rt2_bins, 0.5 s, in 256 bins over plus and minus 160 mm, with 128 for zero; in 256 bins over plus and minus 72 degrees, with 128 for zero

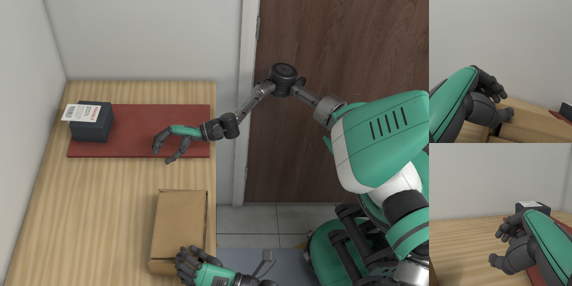R 769 -266 902, 73 31 -61, 64 -63 44, 30, tips 15 24 125, 21 70 125, 4 69 125, -12 70 122, -27 72 109. L 778 89 933, 39 -88 -26, -81 -20 -56, 17, tips 20 -28 126, 21 -61 125, 4 -61 125, -13 -61 122, -28 -63 109. Base. Camera 884 690 2024, -19 -64 -75, -96 28 0

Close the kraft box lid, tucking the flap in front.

0 88 178 115 152 114 128 175 128 128 128 128 128 128 128 128 128 128 128 128 128 128 128 128 125 97 114 134 134 205 125 127 127 128 128 128 128 128 128 128 128 128 128 128 128 128 128 128
